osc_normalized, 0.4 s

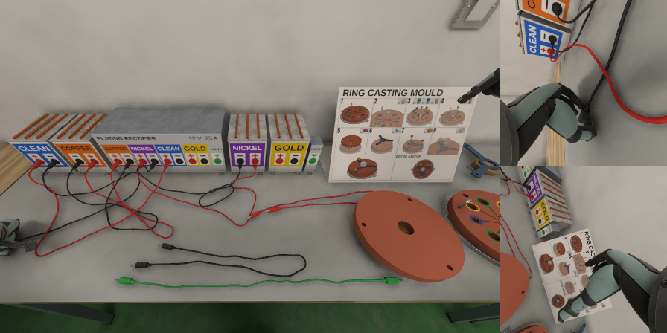R 470 -410 343, 11 -27 -96, 93 36 0, 61, tips 13 -11 103, 13 89 104, 5 37 63. L 388 631 0, -21 42 -88, -90 -44 0, 8, tips 14 -24 91, 15 -55 91, 6 -36 62. Base. Head 0 34. Camera 182 -1 507, 70 0 -72, 0 -100 0

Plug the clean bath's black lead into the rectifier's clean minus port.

[0.000, 0.000, 0.000, 0.000, 0.000, 0.000, -0.50, 0.000, 0.000, 0.000, 0.000, 0.000, 0.000, 0.000, 0.000, 0.000, 0.000, 0.000, 0.000, 0.000, 0.000, 0.000, 0.94, 0.002, -0.016, -0.004, 0.004, 0.026, 0.002, 0.000, 0.000, 0.000, 0.000, 0.000, 0.000, 0.000, 0.000]
